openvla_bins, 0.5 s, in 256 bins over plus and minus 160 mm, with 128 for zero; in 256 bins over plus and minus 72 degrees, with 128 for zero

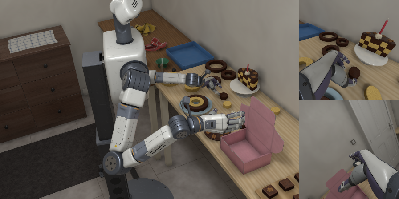R 313 52 1347, 63 -26 73, 77 12 -62, 96, tips 15 -12 123, 21 106 124, 4 106 125, -13 107 122, -28 104 102. L 429 -59 2093, 73 64 22, -30 59 -75, 38, tips 15 -9 125, 15 -82 125, 7 -43 73, -10 -40 65, -21 -39 59. Base. Camera 1271, -9 -81 -59

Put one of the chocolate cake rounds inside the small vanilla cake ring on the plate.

128 128 128 128 128 128 255 128 128 128 128 128 128 128 128 128 128 128 128 128 128 128 131 130 129 128 128 128 113 128 128 129 128 128 128 128 128 128 128 128 128 128 128 128 128 128 128
